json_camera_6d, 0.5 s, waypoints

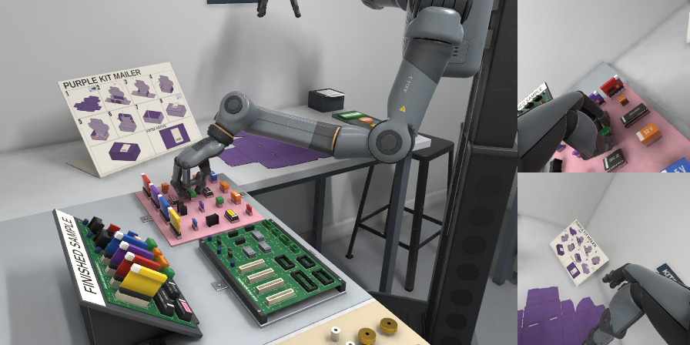R 63 -498 1378, 0 91 41, -96 -11 26, 96, tips 17 -13 122, 29 106 123, 6 107 125, -18 107 121. L -161 41 1047, -8 92 38, 86 -12 49, 17, tips 16 -30 123, 25 -64 125, 6 -64 124, -13 -40 67. Base. Camera 1342, 0 -91 -41
{"right": {"position": [0.063, -0.498, 1.378], "rotation": [-0.280, 0.389, -0.878, -0.960, -0.114, 0.256], "gripper": 0.096, "thumb": [0.017, -0.013, 0.122], "index": [0.029, 0.106, 0.123], "middle": [0.006, 0.107, 0.125], "ring": [-0.018, 0.107, 0.121]}, "left": {"position": [-0.161, 0.041, 1.047], "rotation": [-0.498, -0.366, 0.786, 0.863, -0.124, 0.489], "gripper": 0.017, "thumb": [0.016, -0.030, 0.123], "index": [0.025, -0.064, 0.125], "middle": [0.006, -0.064, 0.124], "ring": [-0.013, -0.040, 0.067]}, "base": [0.000, 0.000, 0.000]}

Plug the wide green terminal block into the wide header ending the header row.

{"right": {"position": [0.064, -0.498, 1.378], "rotation": [-0.280, 0.389, -0.878, -0.960, -0.115, 0.256], "gripper": 0.096, "thumb": [0.017, -0.013, 0.122], "index": [0.029, 0.106, 0.124], "middle": [0.006, 0.107, 0.125], "ring": [-0.018, 0.107, 0.121]}, "left": {"position": [-0.161, 0.041, 1.047], "rotation": [-0.498, -0.366, 0.786, 0.863, -0.124, 0.489], "gripper": 0.008, "thumb": [0.017, -0.036, 0.123], "index": [0.025, -0.059, 0.125], "middle": [0.006, -0.058, 0.124], "ring": [-0.013, -0.040, 0.066]}, "base": [0.000, 0.000, 0.000]}
